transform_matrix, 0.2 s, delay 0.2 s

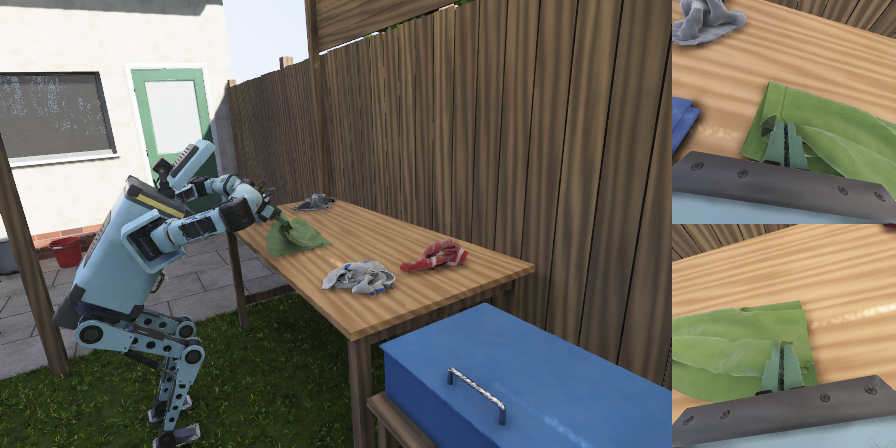R 591 -181 331, 73 -1 -68, -1 -100 0, 4. L 693 182 302, 73 -1 -68, -1 -100 0, 3. Base. Camera 42 -1702 776, 45 85 -28, 87 -48 -6
right matrix: 0.679 -0.008 0.735 0.591 -0.004 -1.000 -0.007 -0.181 0.735 0.002 -0.679 0.331; gripper: 0.004
left matrix: 0.683 -0.005 0.730 0.693 -0.002 -1.000 -0.005 0.182 0.730 0.002 -0.683 0.302; gripper: 0.003
base: 0.000 0.000 0.000

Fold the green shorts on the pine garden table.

right matrix: 0.583 -0.008 0.812 0.563 -0.001 -1.000 -0.009 -0.173 0.812 0.005 -0.583 0.306; gripper: 0.000
left matrix: 0.584 0.001 0.812 0.682 0.001 -1.000 0.000 0.186 0.812 0.001 -0.584 0.290; gripper: 0.001
